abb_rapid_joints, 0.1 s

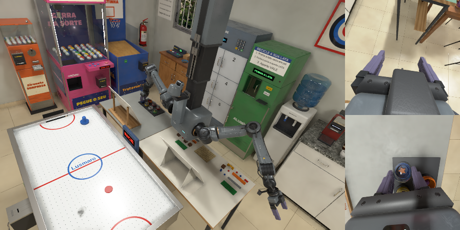R joints -14 133 -98 104 25 13 -10, 16 -771 63, 8 -26 -96, -96 -28 0, 48. L joints 54 145 -86 95 -44 -11 148, -50 892 211, -10 70 -71, 99 14 0, 94. Torso joints 303. Base. Camera 968 933 1322, -52 -61 -60, -82 56 13
T_ROB_R: MoveAbsJ [-13.6,132.5,-97.9,103.7,25.2,12.9,-9.8], vmax, fine, tool0;
T_ROB_R: g_MoveTo 47.7;
T_ROB_L: MoveAbsJ [54.1,145.2,-86.2,95.2,-43.9,-10.7,147.9], vmax, fine, tool0;
T_ROB_L: g_MoveTo 94.0;
Set_torso [303.1];
Set_base [0.0,0.0,0.0];

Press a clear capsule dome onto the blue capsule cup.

T_ROB_R: MoveAbsJ [-13.6,131.2,-97.5,103.3,24.7,11.9,-9.9], vmax, fine, tool0;
T_ROB_R: g_MoveTo 38.4;
